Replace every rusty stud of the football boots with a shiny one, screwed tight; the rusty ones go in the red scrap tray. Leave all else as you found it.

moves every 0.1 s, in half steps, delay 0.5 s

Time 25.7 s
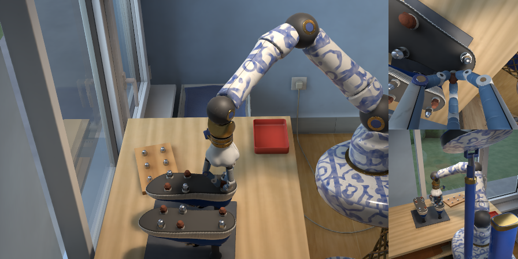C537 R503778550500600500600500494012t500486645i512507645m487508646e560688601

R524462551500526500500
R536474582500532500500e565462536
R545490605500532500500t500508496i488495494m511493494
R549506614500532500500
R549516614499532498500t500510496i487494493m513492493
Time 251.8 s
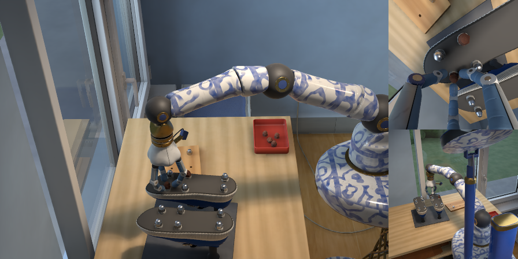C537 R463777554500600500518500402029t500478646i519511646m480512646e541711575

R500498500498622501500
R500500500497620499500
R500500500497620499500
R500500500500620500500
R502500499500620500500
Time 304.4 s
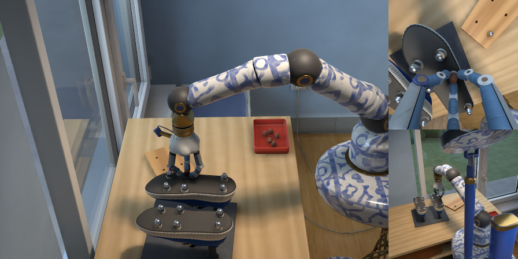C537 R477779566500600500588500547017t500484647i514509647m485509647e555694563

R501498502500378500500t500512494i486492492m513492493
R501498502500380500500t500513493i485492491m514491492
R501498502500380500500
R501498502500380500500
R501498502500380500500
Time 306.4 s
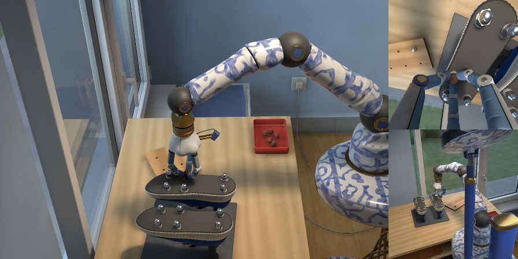C537 R477779566500600500494500400013t500486646i513508645m487508645e552694587

R500496500500480500500t500498499m499501499
R502496499500566500500t500495500i504502500m498502499
R502494499500612500500t500495500i504502500m496503500
R500494500500620500500t500496501m497502501
R499494498500620500500i502501501m498501501
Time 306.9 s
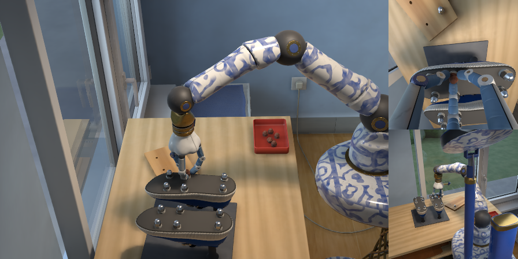C537 R477779566500600500580500440018t500484646i514509646m484509646e551696593

R500498500499620498500
R500500500499620498500t500499500
R500500500500622500500i501500500
R500500500500622500500
R500498500499622498500
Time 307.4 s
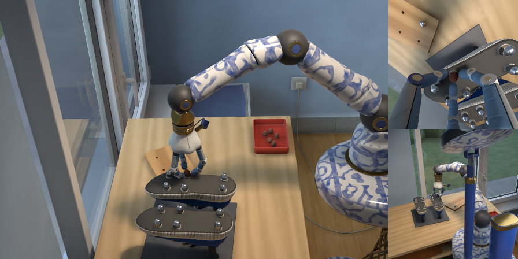C537 R477777566500600500513500401028t500478647i519511646m481512646e552694589

R500498500499620498500
R500500500500620500500
R502500499500620500500
R500500500500620500500
R500500500500620500500
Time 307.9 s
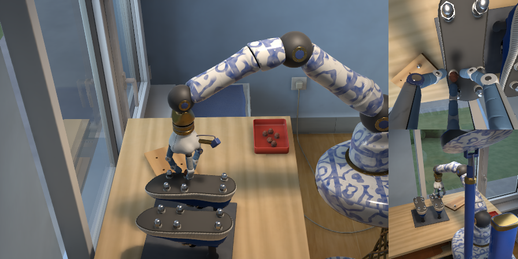C537 R477777566500600500416500446030t500477647i520512647m480512646e553692582

R500500500499622498500
R500500500499622498500
R500500500500622500500
R500500500500618500500
R503500501500618500500
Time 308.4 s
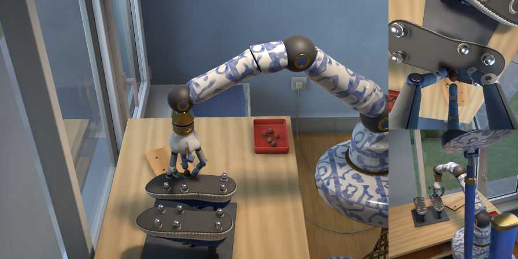C537 R477777566500600500414500551030t500477647i520512647m480512646e554692575

R500504500500620500500
R500506500500622500500t500503500i498499500m502499500
R500504500500620500500t500505500i496497500m504498500
R500502500500604500500t500505500
R500502500500522500500t500505500i495497500m504497500
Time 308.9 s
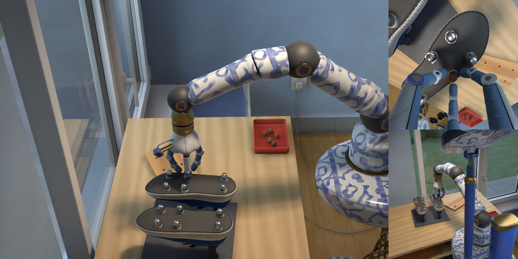C537 R477777566500600500497500600030t500477647i520512647m480512646e555692570

R500500500500432500500t500504500i495498500m504497500
R501498502500388500500t500501500i498499500m501499500
R501500502500378500500t500505497i493496496m507496496e497494532
R500500500501378502500t500510494i487493492m513493492
R500498500501380502500t500513493i484490490m516491490
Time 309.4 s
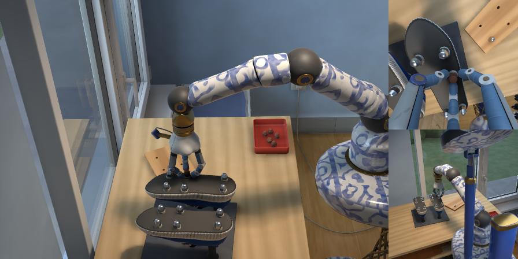C537 R477779565500600500582500557021t500482647i517509647m483510647e555694563

R500496500500380500500i486491491m515492491
R500496500500380500500
R501496502500378500500
R501496502500378500500
R501498502500380500500m514492492
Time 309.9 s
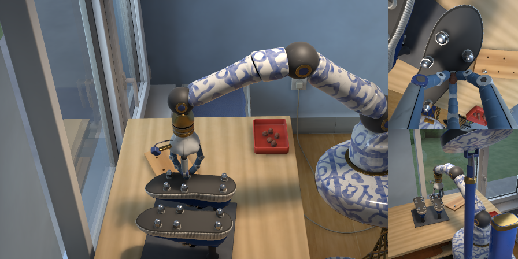C537 R477779566500600500494500600013t500485645i512508645m487507645e555692569

R501496502500378500500
R501496502500378500500
R501496502500380500500
R501496502500380500500
R501496502500380500500
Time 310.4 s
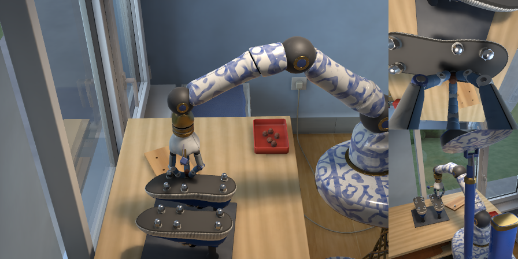C537 R477779565500600500404500528012t500485645i512507645m488507645e554692577

R501498502501380502500
R501498502501378502500
R501496502500380500500
R501496502500380500500
R501494502500378500500
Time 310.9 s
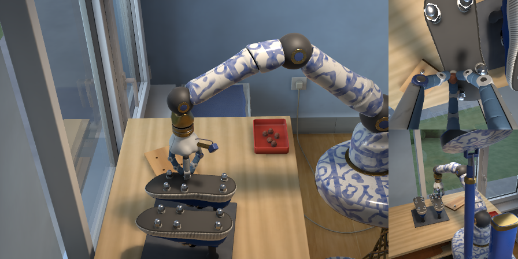C537 R477779565500600500425500434012t500485645i512507645m488507645e553693582

R501496502500380500500e495514531
R500498500500380500500
R500498500500388500500
R502498499500430500500
R502500499500474500500
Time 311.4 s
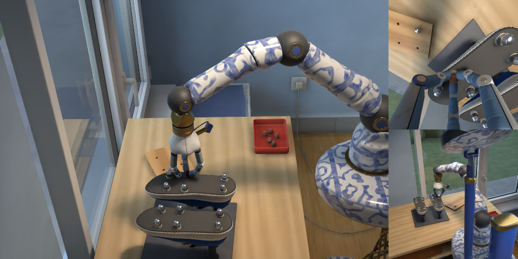C537 R477778566500600500538500407012t500486645i512507645m488507645e551695590

Rt500509496i489492493m511492493
R500500500t500507497i491494495m508494495
R501498502
R502486504
R505472506500502500500
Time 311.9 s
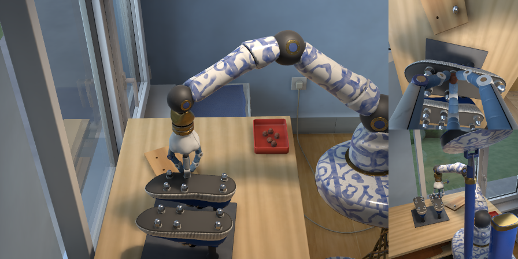C537 R477778566500600500591500459012t500486645i512507645m488507645e550697595

R518462520500510500500
R536462539500522500500
R557476566500528500500
R572498583500528500500t500509496m509493495
R578514592499526498500t500510495i488493493m511492493
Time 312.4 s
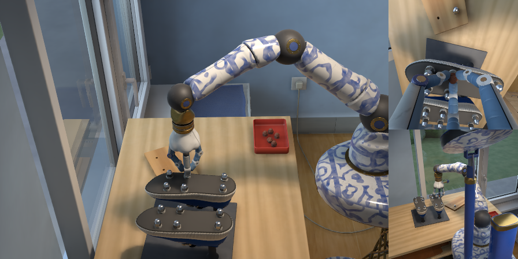C537 R478776566500600500591500459013t500485646i513507645m488507645e551697595

R578522592499526498500t500512494i487492492m512491492
R578526592499528498500i486492492m513491492
R577528590500528500500
R577526590500528500500
R578526592501526497500
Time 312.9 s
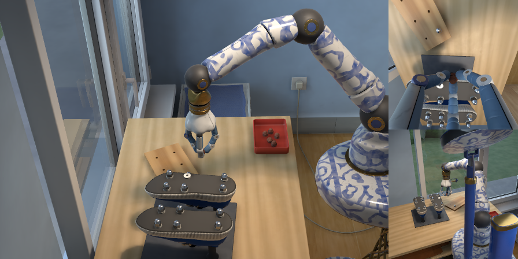C537 R493772584500600500579500439013t500485646i512507645m488507645e567683603

R577526590501526497500
R577528590501528497500t500511495i488493493m511492493
R577526590500528500500t500512494i486492492m513491492
R577526590500526500500t500511495i488493493m511492493
R572526583502526499500t500508496i492494495m508494495
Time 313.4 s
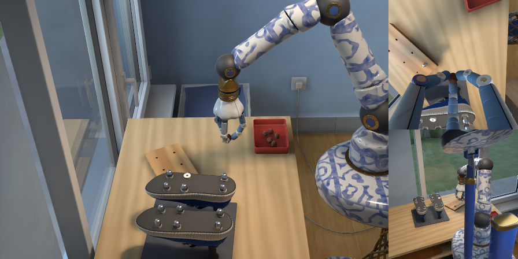C537 R514779608499600500561500421012t500485646i512507645m488507645e584674608

R563526574502528499500t500509495i490493494m509493494
R549524557501528497500t500511494i488493493m511492493
R537524540501526497500t500510495i489494494m509493494
R520518524502516499500t500508496i491495495m507494496
R510510511500508500500
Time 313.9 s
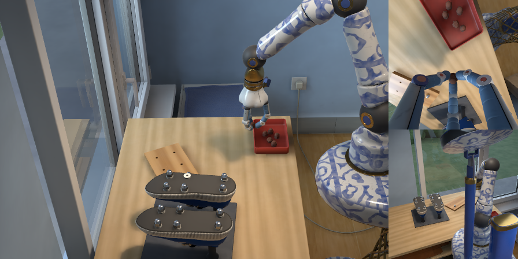C537 R533786629499600499542500409012t500485646i512507645m488507645e593672611

hold
R501500502
hold
hold
R498522501
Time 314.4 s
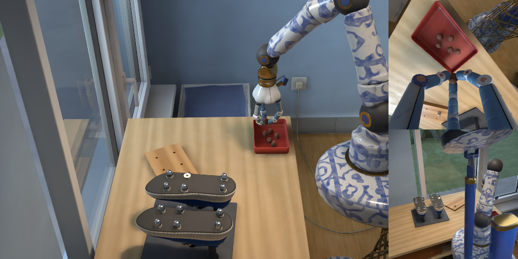C537 R543792640500600500522500403013t500485645i512507645m488507645e596673615

R496544502
R496562502502498499500
R499570503t500509496i491494495m509493495
R500564500t500510496i489493494m511492494
R500554500t500508496i491494495m509494495
R500542500t500503499i497498499m503498499
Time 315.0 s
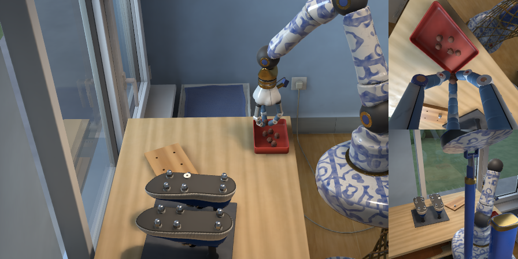C537 R543795641500600499522499402013t500485645i512507645m487507645e595673616

R500528500t500500499i500501500m499500500
R501514502t500499500i501501500m499500500
Rt500499500m498501500
Rt500498500i502501500
Rt500496500i503502500m496502500
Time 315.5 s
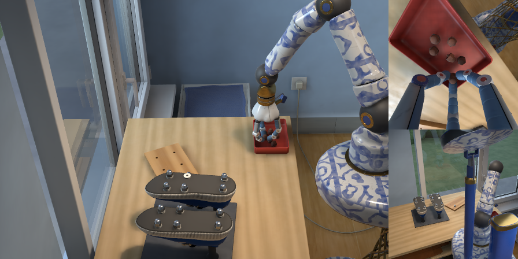C537 R543811641500600500522500403013t500485646i513507645m488507645e586681624

Ri504502500m497502500
Rt500497500i504502500m497502500
Rt500498501m498502501
Ri502501501m498502501
Rt500498501
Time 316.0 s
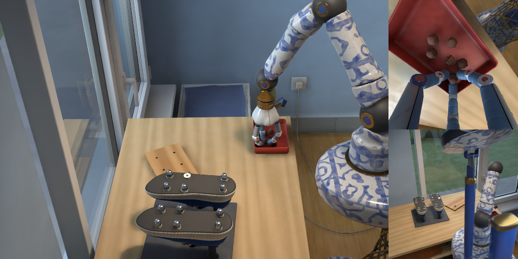C537 R543814641500600500522500403019t500482646i515509646m485508646e584683626

Rt500499500
hold
Rm499500500
R499496498
R499480498
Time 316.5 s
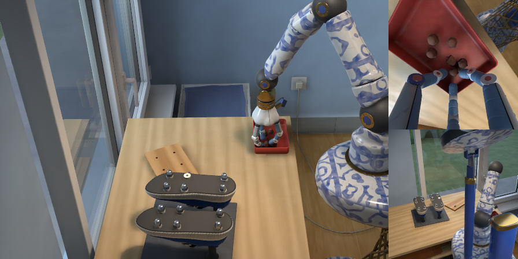C537 R543814641500600500522500403028t500478647i519511646m481511646e584683626

R494462496
R476452487500498500500
R452452472500496500500
R422472457500494500500
R401492445498492501500
R392502440498492501500
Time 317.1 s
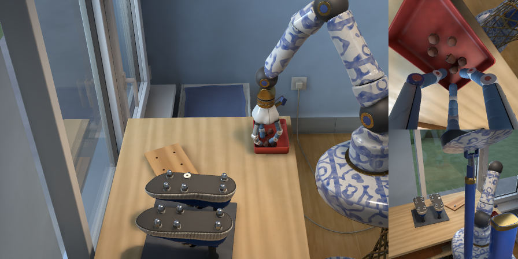C537 R542810641500600500522500403029t500477647i520511647m480511646e586681624

R392502440500494500500
R394504439500494500500
R394504439501494502500
R394504439499494503500
R395502441499492503500
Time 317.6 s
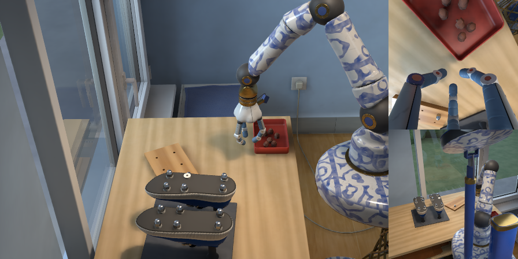C537 R521804630500600500528500404029t500477647i520511647m480511646e577683619

R404504446501492502500
R416506453501494502500
R434508462501494502500
R452508472499494503500
R471506485499496503500
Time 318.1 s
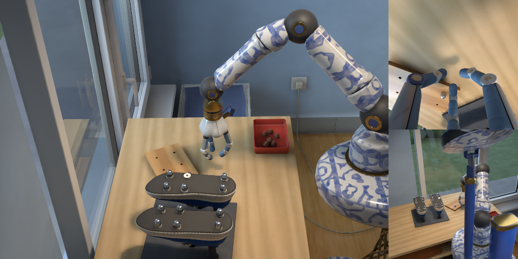C537 R493804614501600500534500406029t500477647i520511647m480511646e558695614

R487504495
hold
R499500498
hold
hold
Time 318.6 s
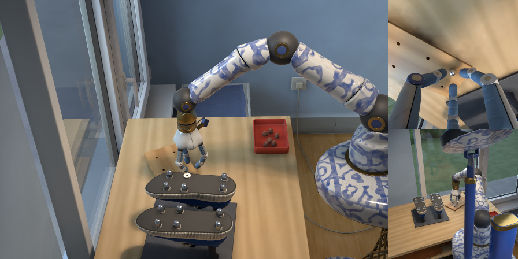C537 R477806605500600500538500408029t500477647i520511647m480511646e549705609

R500500500
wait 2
R502516499500498500500
R504530498500496500500
R502534499
R500528500t500503500i497499500m502499500
R500520500t500505500i495497500m504498500
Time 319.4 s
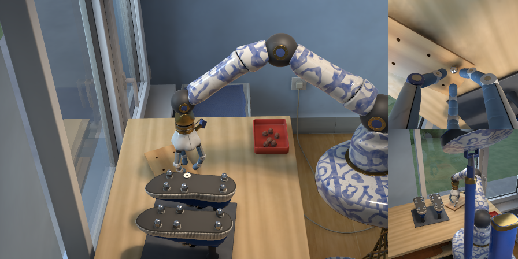C537 R476806604500600500539500408029t500477647i520511647m480511646e548706608

R502512499t500505500
R501506502t500505500i495497500m504498500
Rt500504500m504498500
Rt500501499i498499499m501499499
Rt500506498i492495496m507496497
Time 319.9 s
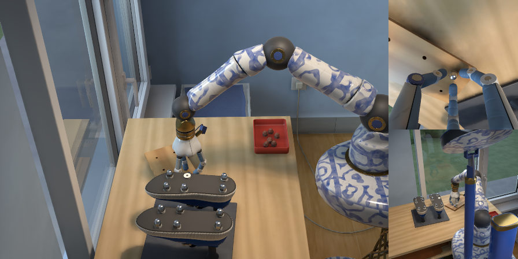C537 R476813604500600500540500408027t500479647i518511647m481511646e546710609

Rt500511495i486491492m513492493
Rt500513494i484490490m516491491
R499498498i485491491
R493498499
R487500501
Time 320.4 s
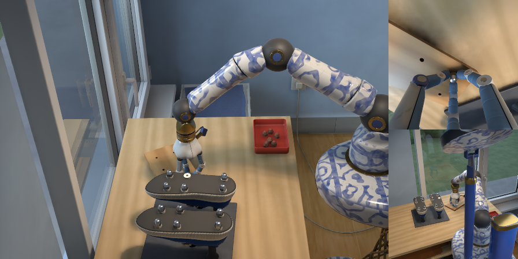C537 R476815604500600500540500408016t500484646i514508647m485508646e546710609

R481500502
R475500503
R470500503500500500500
R469500504
R469500504
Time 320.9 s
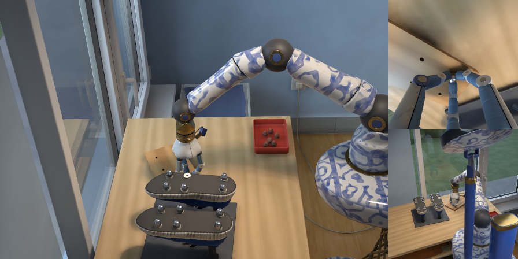C537 R476815604500600500540500408012t500486646i512507646m487508645e545711608

R469500504
R471500505
R473500504
R477500502
R481502502
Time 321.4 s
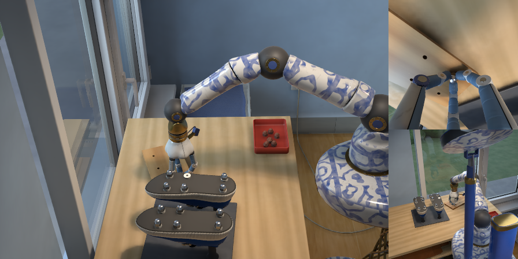C537 R469815605500600500540500408012t500486646i512507646m487508645e542717607

hold
R498500501
R500492500
R502482499500498500500
R502464499500486500500
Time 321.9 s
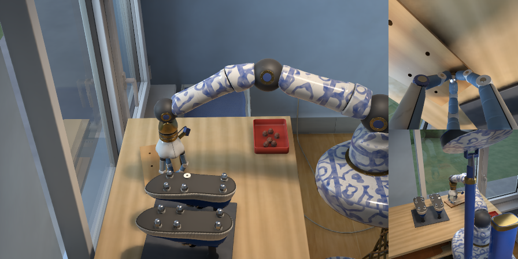C537 R462815606500600500540499408012t500487646i512507646m487508645e538725605

R503446496500472500500i485492492m514490492
R507426486500464500500
R511414473500464500500
R517410457500464500500
R524412442500464500500
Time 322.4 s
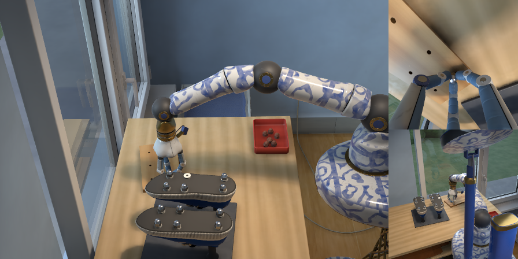C537 R461813606500600500541500409012t500486646i512507646m487508645e538726604

R527416434499466498500
R529420429499466498500
R529424425500464500500
R532432421500464500500
R532452421499464498500
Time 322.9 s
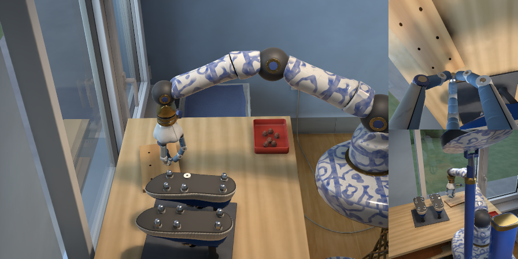C537 R464791598499600500569500427012t500486646i511507646m487507646e544710602

R531472424499464498500
R524490438499464498500t500512494m515492491
R520500453499466498500
R511504473500478500500
R505502487500490500500
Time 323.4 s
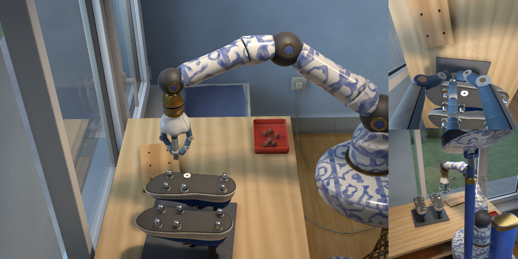C537 R472771579499600500588501453012t500486646i511508646m486507646e551697596

hold
R500502500
hold
R502500499
hold
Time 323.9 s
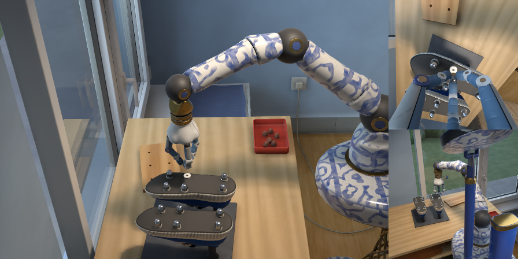C537 R477770566500600501598500479012t500486646i511508646m487507646e552695593

hold
hold
R500516500
R503530501
R501532502
R500526500e494510511
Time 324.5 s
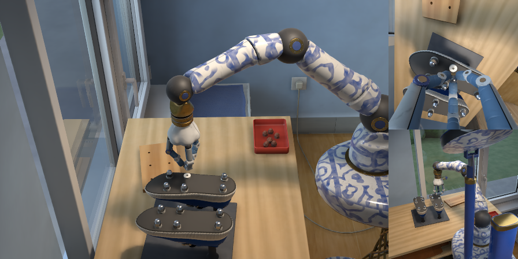C537 R477770565500600500598500479012t500486646i511508646m487507646e552695593

R500518500e495508509
R500512500
R502508499
hold
R502502499
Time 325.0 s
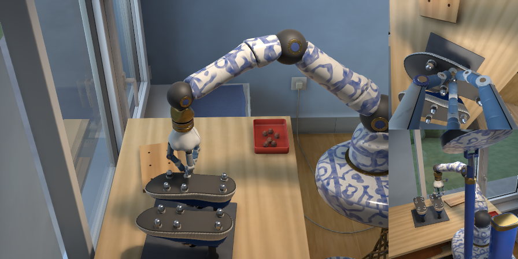C537 R477776566500600501598500479012t500486646i511508646m487507646e551696593

hold
hold
R502502499500548500500
R502502499500594500500
R502500499499612498500
R500500500499614498500
